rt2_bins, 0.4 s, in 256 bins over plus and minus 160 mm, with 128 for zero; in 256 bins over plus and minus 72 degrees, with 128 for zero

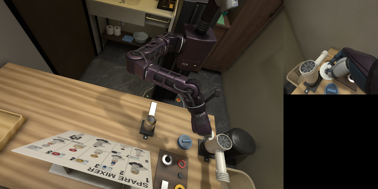R 576 -5 218, 1 61 -79, 100 -3 0, 3, tips 13 28 104, 14 49 105, 6 37 56, -9 35 50, -18 34 46. Base. Camera 763 -305 693, -57 3 -82, -8 99 10

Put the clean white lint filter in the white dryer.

0 138 190 117 128 128 142 255 128 128 128 128 128 128 128 128 128 128 128 128 128 128 128 128 128 128
